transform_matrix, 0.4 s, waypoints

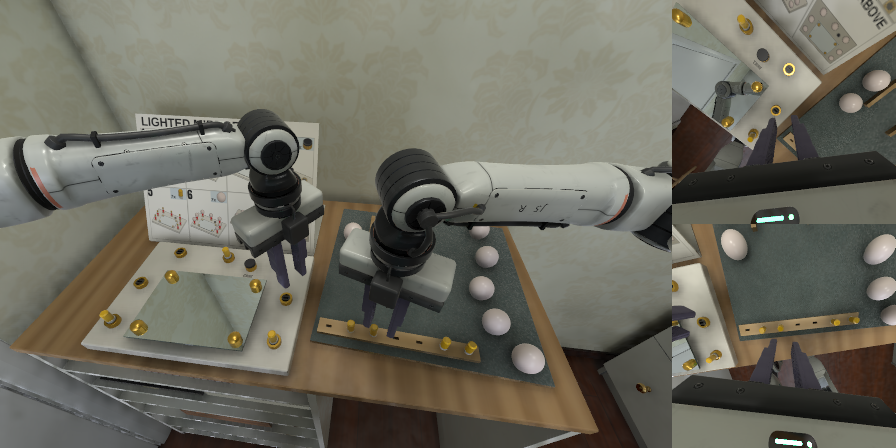R 342 -124 928, 0 1 -100, -59 -80 0, 27. L 463 6 927, 0 0 -100, 55 -83 0, 27. Base. Head -11 44. Camera 151 -15 1345, 71 -14 -70, -19 -98 0
right matrix: 0.804 -0.594 0.000 0.342 -0.594 -0.804 0.006 -0.124 -0.003 -0.005 -1.000 0.928; gripper: 0.027
left matrix: 0.834 0.552 -0.001 0.463 0.552 -0.834 -0.002 0.006 -0.002 0.001 -1.000 0.927; gripper: 0.027
base: 0.000 0.000 0.000
head: -0.191 0.769

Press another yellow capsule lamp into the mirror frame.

right matrix: 0.791 -0.612 -0.003 0.319 -0.612 -0.791 0.002 -0.236 -0.004 0.000 -1.000 0.908
left matrix: 0.845 0.534 -0.004 0.383 0.534 -0.845 -0.004 -0.083 -0.005 0.002 -1.000 0.908
